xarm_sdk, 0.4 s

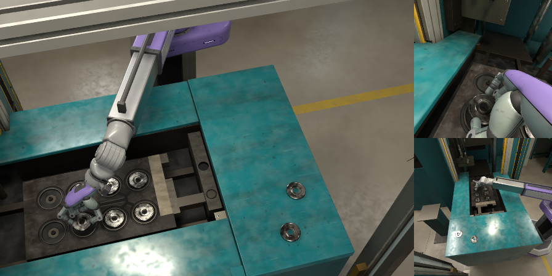R 769 -486 134, 45 -7 -89, -20 -98 -3, 24, tips 19 17 109, 17 78 106, 7 33 71, -8 29 64, -17 31 57. Base. Camera 1486 -364 1475, -54 19 -82, 32 95 1
arm.set_servo_cartesian([769.5, -486.0, 134.1, -178.3, -27.1, -12.5])
arm.set_gripper_position(217)
arm.move_thumb(18.5, 16.7, 108.8)
arm.move_index(17.1, 78.2, 105.7)
arm.move_middle(6.8, 32.8, 71.0)
arm.move_ring(-7.9, 29.0, 64.3)
arm.move_little(-17.4, 31.0, 57.3)
base.move(0.0, 0.0, 0.0)

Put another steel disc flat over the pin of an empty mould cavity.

arm.set_servo_cartesian([769.8, -483.7, 133.8, -178.3, -27.1, -12.5])
arm.set_gripper_position(80)
arm.move_thumb(18.5, 37.3, 100.5)
arm.move_index(20.2, 57.0, 96.6)
arm.move_middle(6.8, 32.7, 70.8)
arm.move_ring(-8.2, 29.1, 63.0)
arm.move_little(-16.6, 31.1, 57.8)
base.move(0.2, 0.0, 0.0)
